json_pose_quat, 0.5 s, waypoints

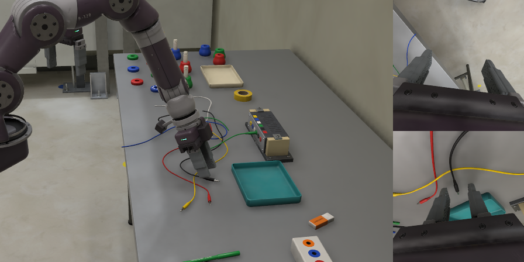R 426 -489 31, 8 -41 -91, 98 18 1, 36. L 411 -52 214, 0 0 -100, 0 100 0, 94. Camera -587 -1028 727, 77 44 -46, 51 -86 3
{"right": {"position": [0.426, -0.489, 0.031], "rotation": [0.166, 0.626, 0.750, -0.133], "gripper": 0.036}, "left": {"position": [0.411, -0.052, 0.214], "rotation": [0.001, 0.000, -1.000, -0.001], "gripper": 0.094}}

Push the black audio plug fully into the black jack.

{"right": {"position": [0.422, -0.494, 0.026], "rotation": [0.163, 0.631, 0.747, -0.134], "gripper": 0.018}, "left": {"position": [0.411, -0.052, 0.213]}}
